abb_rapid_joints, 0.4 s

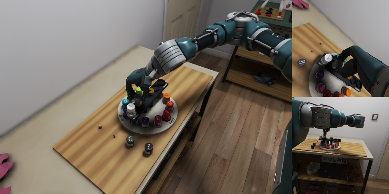R joints 84 45 -88 119 50 -77 72, 528 -67 153, 0 1 -100, 99 10 0, 22, tips 15 28 124, 24 66 126, 6 64 125, -10 42 56, -22 41 51. Torso joints 694. Base. Camera 233 289 609, 42 -57 -71, -82 -58 -1
MoveAbsJ [84.2,45.2,-87.8,119.0,50.4,-76.8,72.1], vmax, fine, tool0;
g_MoveTo 21.8;
Set_thumb [14.7,28.1,123.8];
Set_index [23.6,65.5,125.6];
Set_middle [6.3,64.4,124.6];
Set_ring [-9.8,42.0,56.2];
Set_little [-21.8,41.5,51.0];
Set_torso [693.8];
Set_base [0.0,0.0,0.0];

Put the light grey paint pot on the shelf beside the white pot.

MoveAbsJ [83.2,45.1,-88.3,118.8,49.1,-76.3,72.4], vmax, fine, tool0;
g_MoveTo 7.0;
Set_thumb [17.6,54.6,113.8];
Set_index [21.2,49.3,120.4];
Set_middle [5.7,52.8,119.6];
Set_ring [-9.9,41.9,56.2];
Set_little [-21.2,40.9,51.4];
